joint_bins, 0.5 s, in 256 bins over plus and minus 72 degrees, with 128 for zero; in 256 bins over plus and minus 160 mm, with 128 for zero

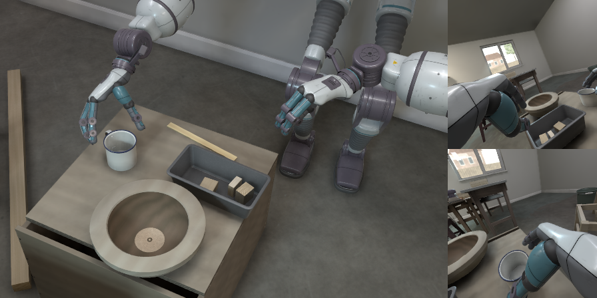R joints 2 31 23 103 57 -24 37, 514 -550 440, 51 49 -71, 69 -73 0, 112, tips 21 -9 153, 30 124 155, 5 124 155. L joints 78 39 -104 131 -44 -66 100, 464 -102 570, 43 -45 -79, -75 31 -58, 24, tips 22 -36 153, 30 -80 154, 6 -80 155. Torso joints 241. Camera 1464 14 1483, -68 -18 -71, -31 95 5

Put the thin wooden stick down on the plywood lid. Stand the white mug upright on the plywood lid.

116 132 144 143 131 118 136 241 128 128 128 128 128 128 128 128 128 128 128 128 128 128 128 128 52 128 128 128 128 128 128 128 128 128 128
